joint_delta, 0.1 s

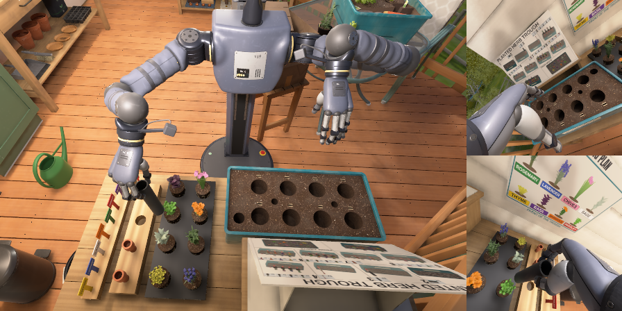R joints 74 48 -45 91 51 -95 46, 631 -333 1101, 3 6 -100, 95 -32 1, 28, tips 16 24 124, 24 67 125, 6 67 125, -10 43 56, -22 42 51. L joints 111 48 -75 116 82 -97 66, 484 169 1191, 0 0 -100, -100 0 0, 96, tips 15 12 123, 21 -106 124, 4 -106 125, -13 -107 122, -28 -104 102. Torso joints 680. Base. Camera 945 -121 1699, -57 5 -82, 4 100 4

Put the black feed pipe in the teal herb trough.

R519442492510483464553485t501514497i499492498m500494498r500500500l501499501 L500501500500500500500500 B500500500
